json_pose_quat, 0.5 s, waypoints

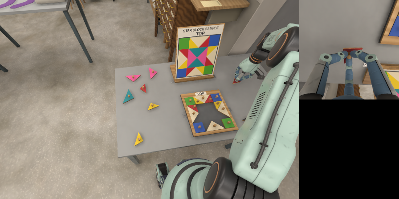R 478 -412 76, 0 -1 -100, 42 91 -1, 7, tips 0 -12 146, 10 6 146, -9 5 146. Base. Head -8 60. Camera 38 200 722, 49 -7 -87, -14 -99 0
{"arm": {"position": [0.478, -0.412, 0.076], "rotation": [0.001, -0.214, -0.977, 0.004], "gripper": 0.007, "thumb": [0.000, -0.012, 0.146], "index": [0.010, 0.006, 0.146], "middle": [-0.009, 0.005, 0.146]}, "base": [0.000, 0.000, 0.000], "head": [-0.141, 1.048]}

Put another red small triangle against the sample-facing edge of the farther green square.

{"arm": {"position": [0.396, -0.350, 0.086], "rotation": [0.004, -0.511, -0.860, 0.002], "gripper": 0.000, "thumb": [0.000, -0.003, 0.141], "index": [-0.003, -0.002, 0.138], "middle": [0.004, -0.002, 0.138]}}
